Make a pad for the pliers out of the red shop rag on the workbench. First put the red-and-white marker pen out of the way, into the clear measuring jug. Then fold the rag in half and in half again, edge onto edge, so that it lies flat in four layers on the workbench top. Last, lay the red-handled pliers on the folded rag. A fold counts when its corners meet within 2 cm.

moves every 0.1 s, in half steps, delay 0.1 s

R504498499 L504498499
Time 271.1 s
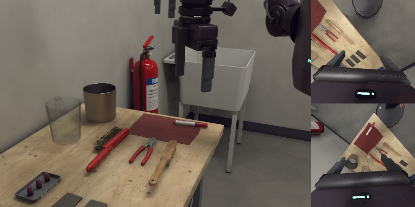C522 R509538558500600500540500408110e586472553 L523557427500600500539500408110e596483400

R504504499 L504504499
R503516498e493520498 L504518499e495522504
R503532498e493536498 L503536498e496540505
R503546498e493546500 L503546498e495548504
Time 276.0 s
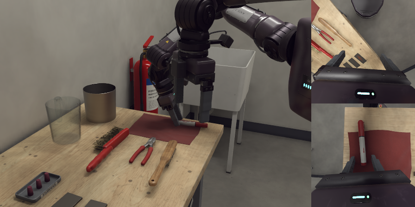C522 R526641553538592490475500403050e558527569 L523574427500600500540500408110e596501400

hold
R504498499500500500460
R504498499500500500460
R503496500500500500460
hold
R504498499
R504498499500500500462
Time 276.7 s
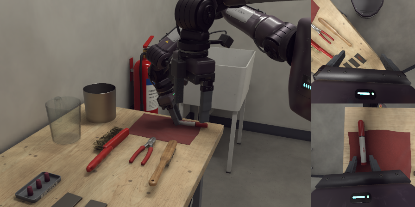C522 R526641553538592490475500403023e558527569 L523574427500600500540500408110e596501400

hold
hold
R503494498
R498472497501500502500
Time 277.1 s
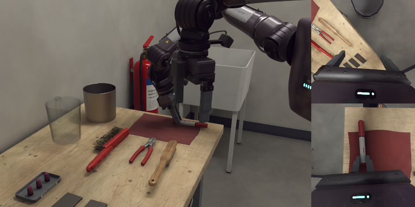C522 R526641553538592490475500403015e558527569 L523575427500600500540500408110e596501400

R489446496502498506500
R463428488504494515500
R433422478505492524500
R414422472506490528500
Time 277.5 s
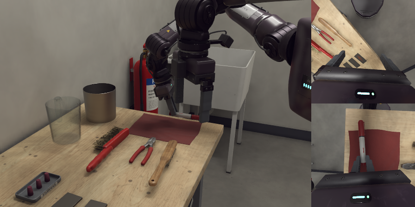C522 R517627550528596494479500402015e561520568 L523574427500600500539500408110e596501400

R405426471506488531500
R403432471505488534500
R401434469505488534500
R401434469504488535500
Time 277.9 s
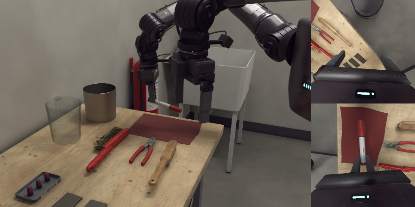C522 R494612544505600500488500401015e560513562 L523575427500600500540500408110e596501400

R400434468503488538500e489478468
R399434466503488538500
R398434465502488536500
R396436466501488537500
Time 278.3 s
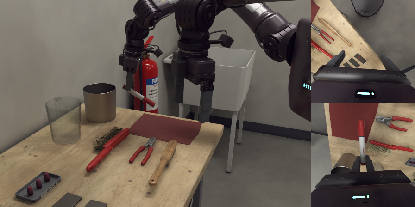C522 R471598536477597501497500400015e558509556 L523574427500600500539500408110e596501400

R396438466501488537500
R398438465498488537500
R398438465498486537500
R395440464497486540500
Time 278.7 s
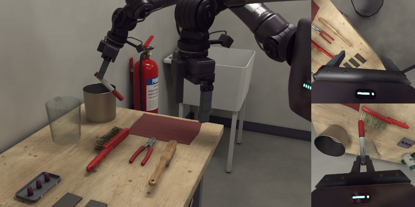C522 R447584529452588497507500400015e554509551 L523575427500600500539500408110e596501400

R394442463496486538500
R397448463496488538500
R401456465495488536500
R424478472495490529500
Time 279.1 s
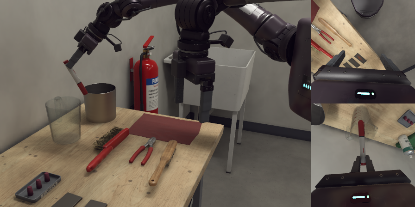C522 R423573520430571488517500401015e547514545 L523575427500600500540500408110e596501400

R451500482496494521500
R478504491
R499500498498498504500
hold
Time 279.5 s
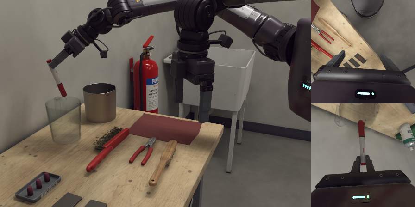C522 R416574518424564484520500402015e544518544 L523575427500600500539500408110e596501400

hold
hold
hold
hold
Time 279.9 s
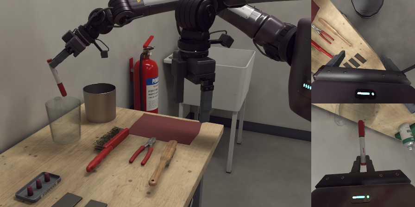C522 R416574518424563484520500402015e544518544 L523574427500600500540500408110e596501400

R503498498
hold
hold
hold
R504520499e492508489
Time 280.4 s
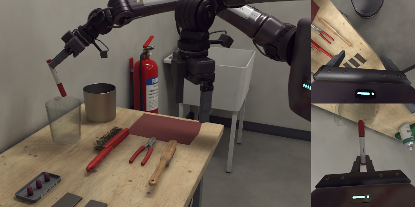C522 R416574517424563484520500402015e544518544 L523574427500600500539500408110e596501400

R504546499
R504566499
R504578502
R504584502
